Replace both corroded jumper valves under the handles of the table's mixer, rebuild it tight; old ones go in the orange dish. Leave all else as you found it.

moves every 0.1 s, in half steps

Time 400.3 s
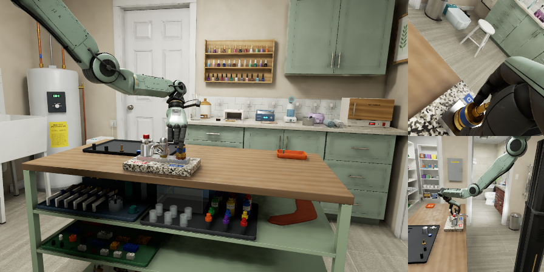C510 R478560509501600500505500400026t520525648i520588650m508552589r487549579e413486478

hold
hold
hold
Rt500501500
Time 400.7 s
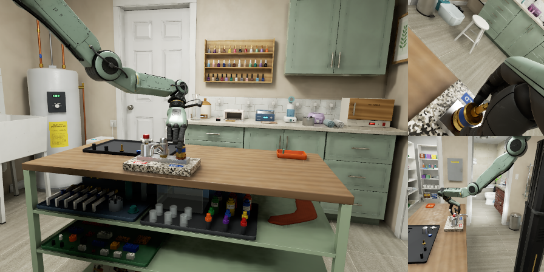C510 R478560509500600500502500400026t520525648i520588650m508552589r487549579e415484479

R501500502t499504500i500496500
hold
hold
Rt500503500i500496500
Rt500503500
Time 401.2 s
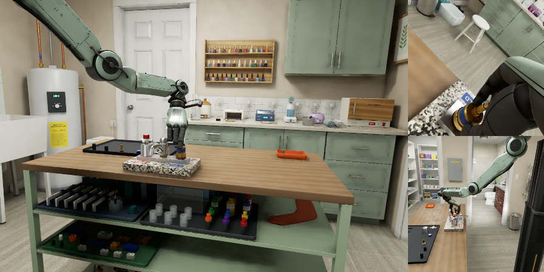C510 R478560509500600500502500400019t519530648i520583650m508552589r487549579e415484479

Rt500503500i500496500
Rt500503500i500501500
Ri501496499
Rt501508498i501491498m500500497r500500497
R500500500500498500500t502512497i502486497m500500496
R500500500500482500500r500500496
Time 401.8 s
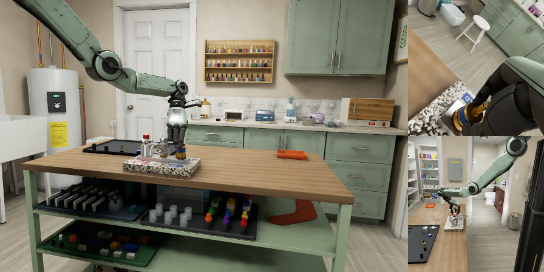C510 R478560509500600500505500400015t519532648i520581650m508553586r487549577e415484479

R502500499500462500500t501513497i502487497m500500496r500500497
R502500499500442500500i502486497m500500496r500500497
R500500500502430499500m500500496r500500497
R500500500502424499500t500509498i501490498m500500496r500501497
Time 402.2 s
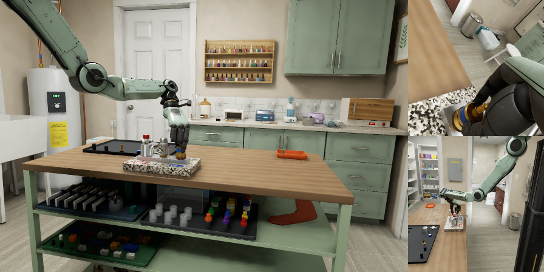C510 R478560509499600500548500412015t520533648i520581650m508553581r487549573e404495471

R502500499500420497500t500510497i502488497m500500496r500501497
R502500499500418497500t500512497i502487497r500501497
R499500498500418500500t500513497i502486497m500501497r500501497
R500498500500422500500
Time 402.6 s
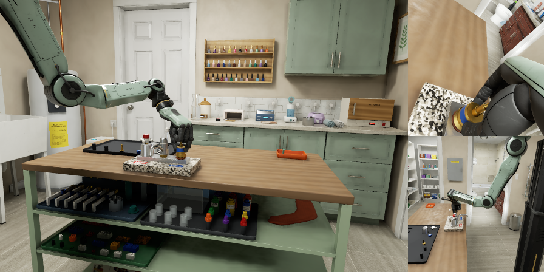C510 R478560508499600499590500456015t520533648i520581650m508553577r487550569e392505457

R502500499502426499500t500514497m500501498r500501498
R502500499502430499500i502485496r500501499
R500498500502434499500
R500500500502436499500
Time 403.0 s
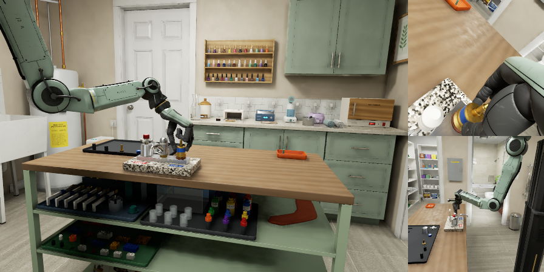C510 R479560508500600499600500508015t520533648i520580650m508554576r487551567e385509446

R500500500503440500500
R500498500501442502500
R500498500500444500500
R500498500502444499500
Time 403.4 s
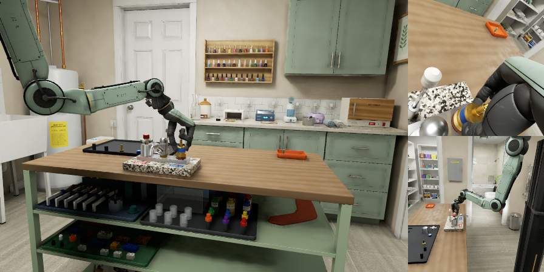C510 R479560508500600499590500545015t520533649i520580650m508554576r487551567e384510441

R500498500502444499500
R501498502500444500500
R501498502500442500500
R501498502500438500500
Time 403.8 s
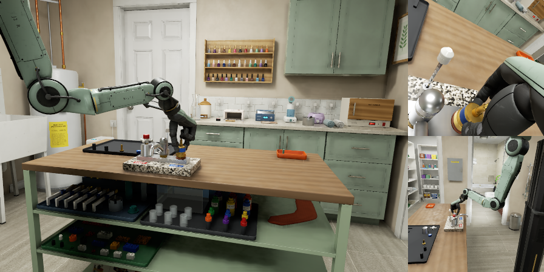C510 R479560508501600500558500582015t520533649i520580650m508554576r487551567e389509440

R501498502500436500500
R500498500501436502500
R501498502501432502500
R501498502498428501500
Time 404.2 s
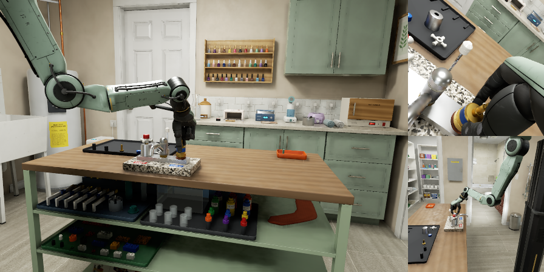C510 R479560509500600500511500599015t520533649i520580650m508554576r487551567e400506443

R501498502498424501500
R500498503500420500500
R498498501500418500500
R500498500498420501500
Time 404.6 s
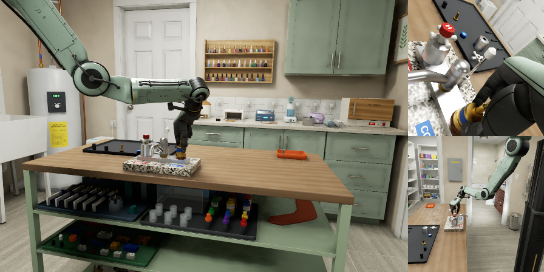C510 R479560509501600501453500588015t520533649i520580650m508554576r487551567e417496449

R498498501498426501500
R498498501498432501500
R498498501498452501500
R498498501498478501500
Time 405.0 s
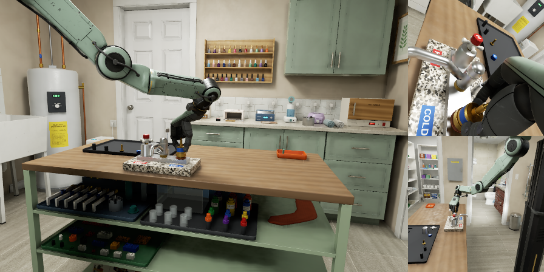C510 R479560509500600501421499561015t521533649i520580650m508554576r487551567e430484458

hold
hold
R500500500497502500500t499510498i502490498
R500500500497506500500t500503499i501497499
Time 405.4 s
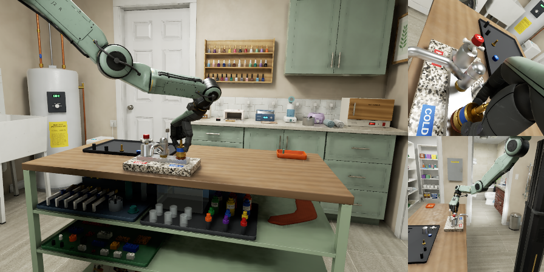C510 R479560509500600500421500562016t521532649i520580650m508554576r487551567e431483459

R500498500500512500500t500499500i500501500
R499500498500518500500
R500500500500536500500t500499500i499501500
R500500500500556500500
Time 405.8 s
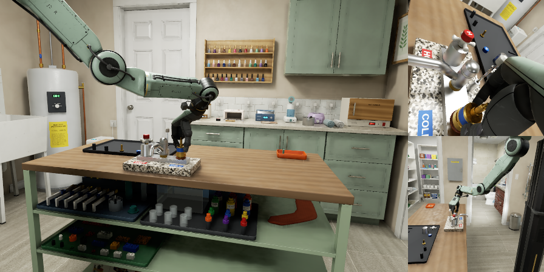C510 R479560509500600500436500577019t520530649i520582650m508554576r487551567e427488456

R499500496500570500500t501497500i500503500
R498500497500578500500t501494500i500505500m500499505r500499504
R498500497500580500500t500495500m500498508r500499506
R499502498502582499500t499497500m500498509r500499506
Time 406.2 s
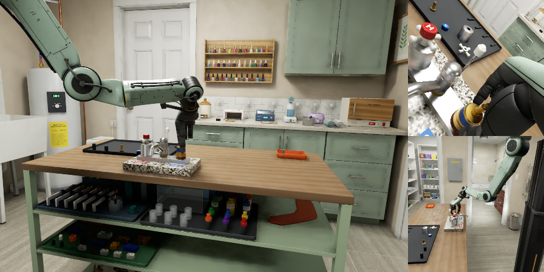C510 R479559509499600499489501599026t521525649i520587650m508552582r487550572e411500447

R499502498502580499500t499500500m500500507r500499507
R499502498500574500500m500501506r500499506
R499500498500570500500r500499505
R499500498500566497500
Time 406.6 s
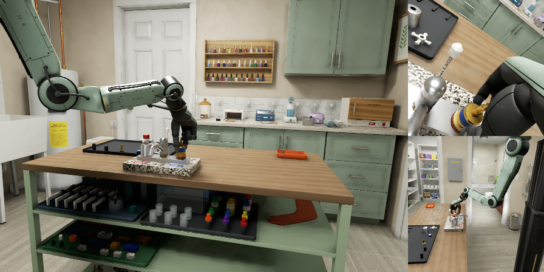C510 R479559508499600500544501590026t520525649i520587650m508553589r487549579e396507442

R497502500500562497500
R497502500499560498500
R500502500499560498500
R500500500499558498500
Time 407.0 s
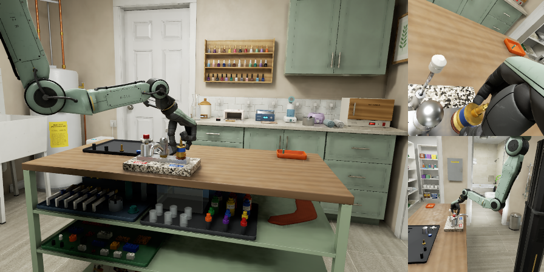C510 R479559508500600500576500566026t520525649i520587650m508553589r487549580e386510440

R497502500500556500500
R500500500500556500500
R500502500497556500500
R498502501497558500500
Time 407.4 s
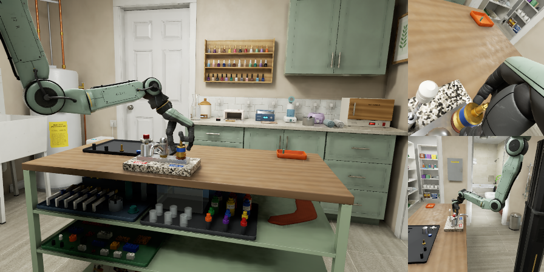C510 R479560508500600500596500528026t520525649i520587650m508553589r487549580e384510442

R498500501500560500500
R498500501500564500500
R498502501498566501500
R498500501498572501500
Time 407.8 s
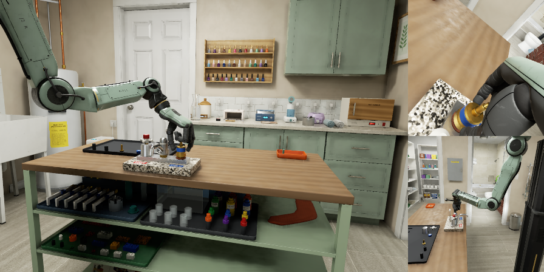C510 R478560508500600501596500474026t520525649i520587650m508553589r487549580e387508449

R498500501498576501500
R500500503498580501500
R500500503498582501500
R498500501500582503500
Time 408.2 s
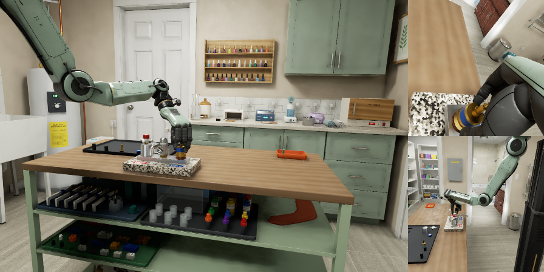C510 R478560509501600501564500423026t520525649i520587650m508553589r487549580e396502463

R498500501500582503500
R500500500498578504500
R500498500498572504500
R498498501500562503500
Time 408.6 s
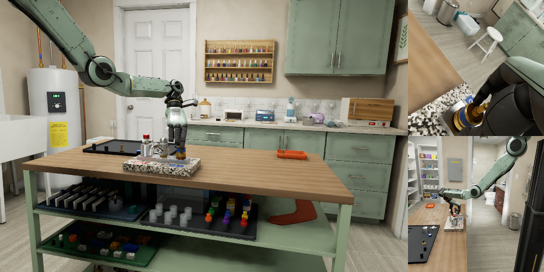C510 R478560509501600500519500402026t520525649i520587650m508553589r487549580e410489476

R500498500500536503500
R500498500500512503500
hold
hold
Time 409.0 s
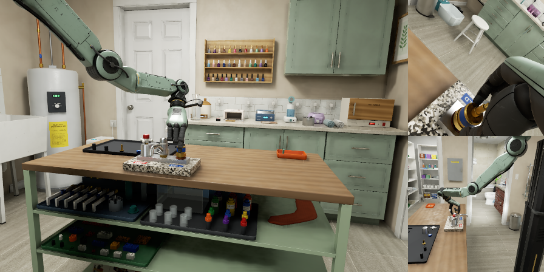C510 R478559509500600499502499400026t520525649i520587650m508553589r487549580e415484479

Rt500503500i500498500
Rt500506500i500495500
hold
Rt499505500i500495500
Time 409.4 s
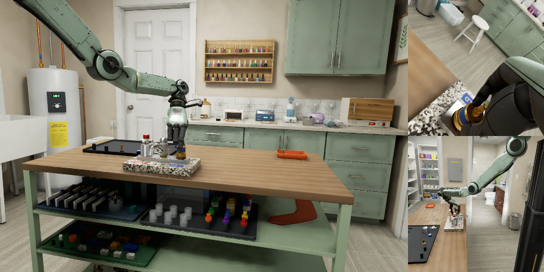C510 R478560509500600499502499400019t520530649i520583650m508553589r487549580e415484479

Rt499504500i500495500
Rt499500500i500498500
Rt501509498i501491498m500500499r500500499
Rt502519495i503482495m500500496r500500496
R500500500500496500500t502526492i504475492
R500500500502480499500m500500496r500500496
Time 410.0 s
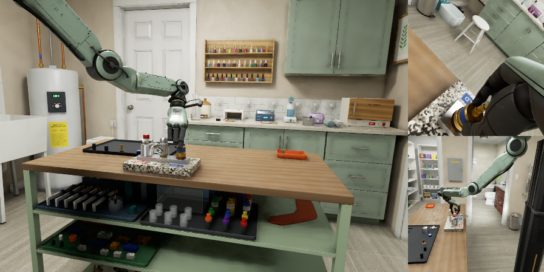C510 R478560509500600499504499400015t520533649i520580650m508553586r487549576e415484479

R500500500502460499500t503525492i504475492m500500496r500500497
R499500498500440500500m500500496r500500497
R499500498500428500500m500500496r500500497
R502500499502422499500t501525492m500500496r500501497
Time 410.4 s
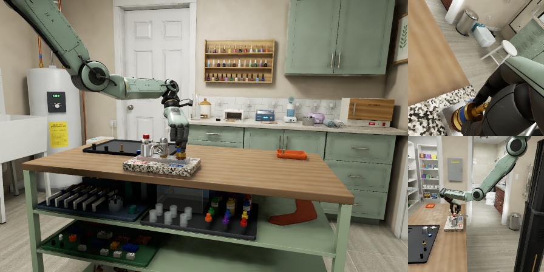C510 R478560509499600500544500410014t521534648i520580650m509553581r487549573e404495471

R502500499502420499500
R502500499502418499500m500500497r500501497
R502500499502420499500
R500500500502422499500m500501498r500501497
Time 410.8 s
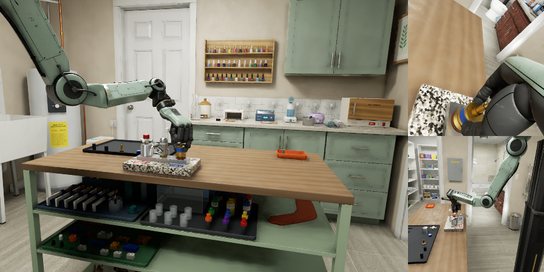C510 R478560508499600500587500452014t521533648i520580650m509553577r487550569e392505456

R500500500502426499500
R501498502502430499500
R501498502502434499500
R501498502502438499500
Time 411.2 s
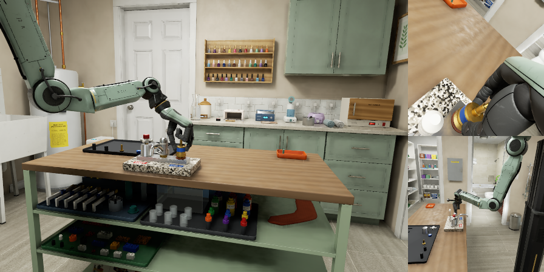C510 R479560508500600499600500503015t520534648i520580650m509554576r487551567e385509445

R501498502502440499500
R501498502500442500500
R501498502500442500500
R501498502501442502500
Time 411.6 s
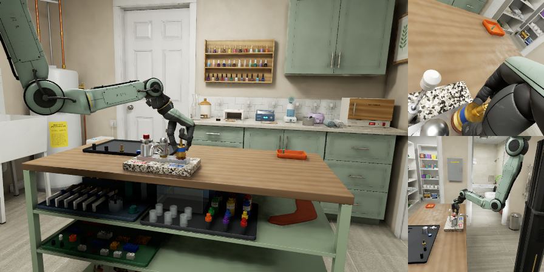C510 R479560508500600499589500547015t520533648i520580650m509554576r487551567e384510441

R501498502501442502500
R501498502500442500500
R501498502500442500500
R500498503501440502500
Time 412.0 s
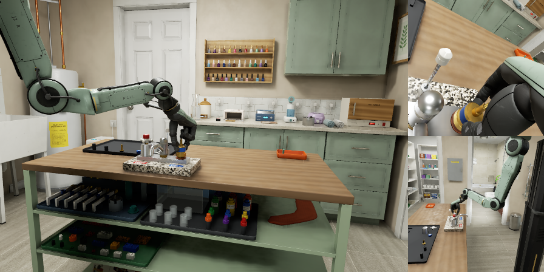C510 R479560508500600499560500580015t520533648i520580650m509554576r487551567e389509441

R500498503501436502500
R500498503500432500500
R500498503500430500500
R500500503500428503500
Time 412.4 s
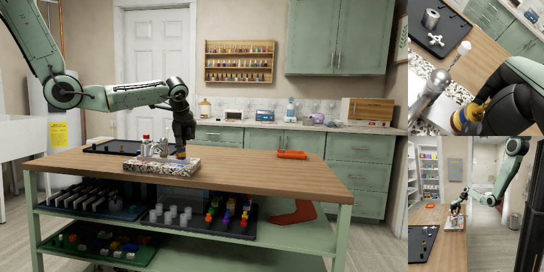C510 R479560509501600500514500599015t521533649i520580650m509554576r487551567e401505443

R500500503500424503500
R498498501498418501500
R498498501498416501500
R498496501498422501500
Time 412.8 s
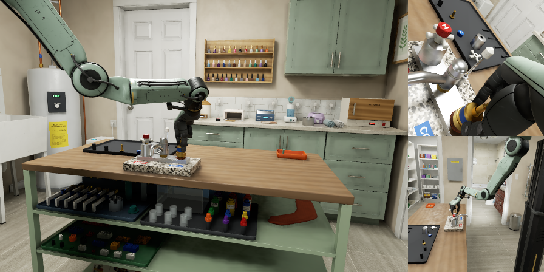C510 R479560509501600501456500590015t521533648i521580650m509554576r487551567e418495450

R496494501498432501500
R496494501497446502500
R497496500497460502500
R497496500498476501500
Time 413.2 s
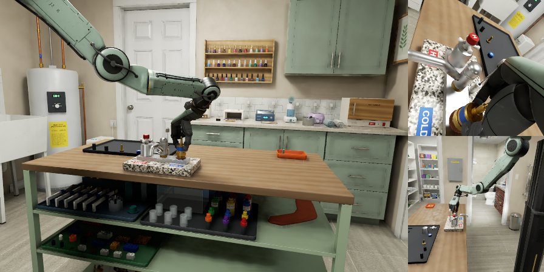C510 R479559509500600500423500564015t521533648i521580650m509554576r487551567e430484458

hold
R499498498
hold
hold
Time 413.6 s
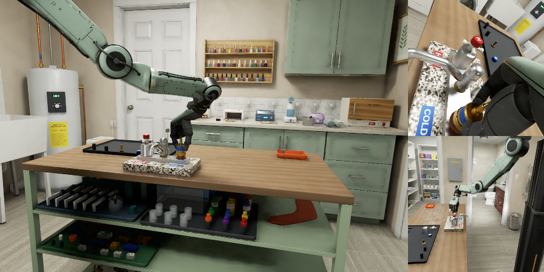C510 R479559509500600500421500561015t521533648i521580650m509554576r487551567e431483459

R500490500
R500478500
R499460498500502500500
R497440500
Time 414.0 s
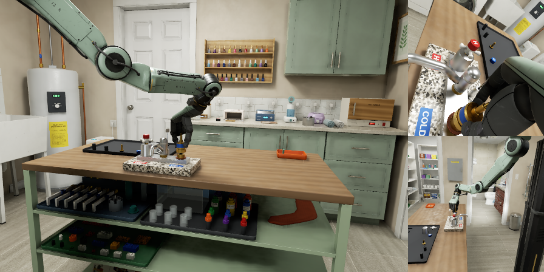C510 R479554509500600500421500561015t521533648i521580650m509554576r487551567e430484458

R493422507500506500500
R487412516500512500500
R478416528498520501500
R469428539500526503500
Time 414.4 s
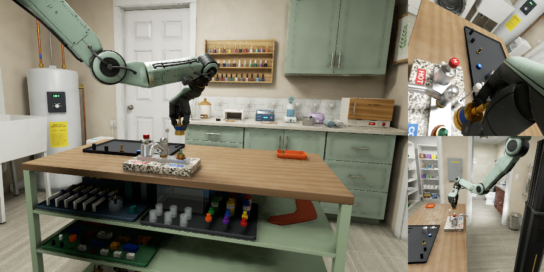C510 R477538512501600500425500567015t521533648i521580650m509554576r487551567e426488457

R455444554500520503500
R443456569
R436472579500498500500
R435488585500494500500
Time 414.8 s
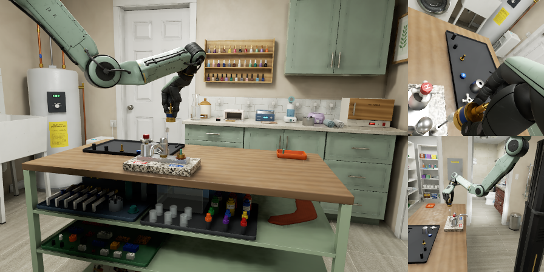C510 R467527524500600499433500575015t521533648i521580650m509554576r487551567e419490463

R435500585501498502500
R434508583503506500500
R434518580503510500500t500525492r499501500
R436524579503510500500
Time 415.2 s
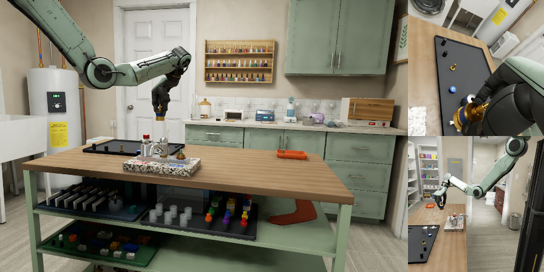C510 R450528545500600499435500576015t520533648i521580650m509554576r487551567e412491470

R436532579500510500500
R437538578500510500500
R439542577503510500500
R440548574503510500500
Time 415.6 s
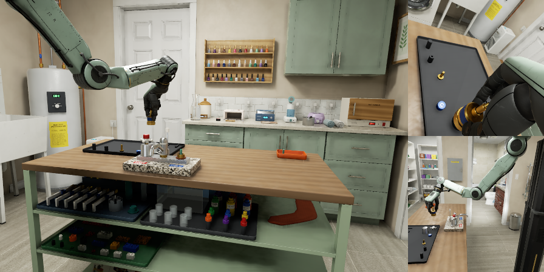C510 R436536563500600499440501580015t520533648i521580650m509554576r486552567e405492476

R442554570502510499500
R446558569502512499500
R450566564503512500500
R454572559503510500500
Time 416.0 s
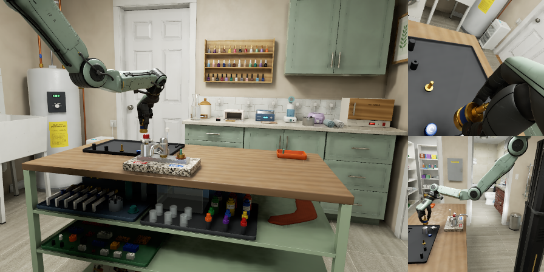C510 R424549578499600499447501585015t520533648i521580650m509554576r486552567e400490482

R462576551502510499500
R470578541503510498500
R481572525503508498500
R491562511502506499500
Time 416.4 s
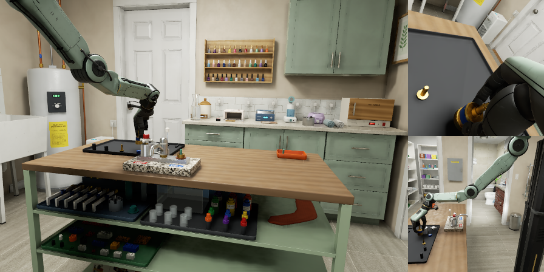C510 R416566587499600499453501588015t519533648i521580650m509554576r486552567e398485490

R501544504
R502528499
R502512499
R502504499
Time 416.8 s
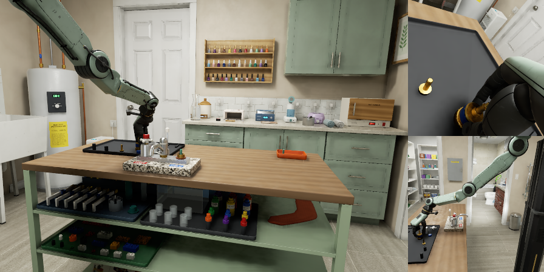C510 R416573587499600499454500589015t519533648i521580650m509554576r486552567e399482493

hold
Rt502524493
Rt502522494i503477493
Rt501510498i502490498
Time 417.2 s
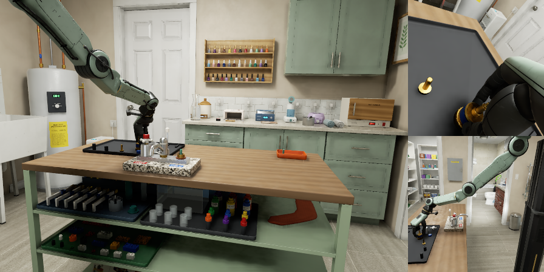C510 R416573588500600500454500589015t520533649i520580650m509554576r486552567e399482493

R500498500500502500500t499500500i501500500
Rt499500500i500501500
Rt500500499
R500500500500502500500t500500499i499500500
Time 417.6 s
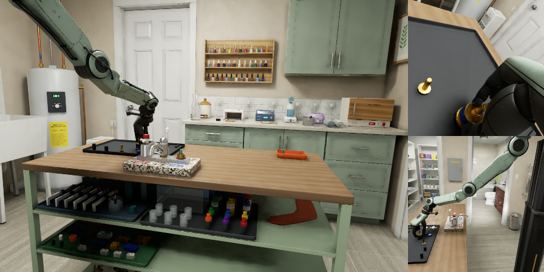C510 R416573588500600500455500589018t519531649i520582650m509554576r486552567e399482493

Rt500499500i500501500
Rt500494500i500505500m500499502r500499502
R499498498t501493500i500506499m500499506r500498506
R499490498t500495500i499504500m500498509r501497508
